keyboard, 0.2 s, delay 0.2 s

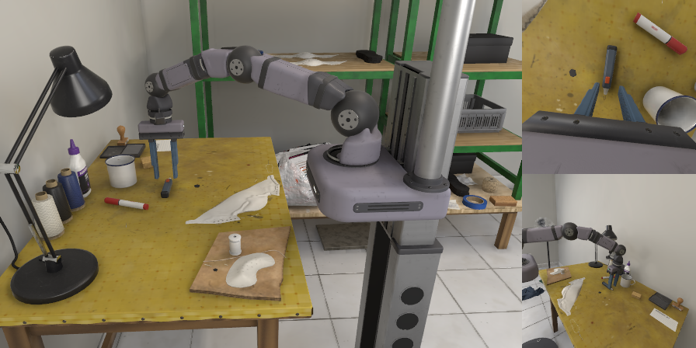R -298 528 1148, 1 100 -8, -100 0 -7, 46. Camera 563, 0 42 91, 100 0 0

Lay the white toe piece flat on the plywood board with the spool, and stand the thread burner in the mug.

-
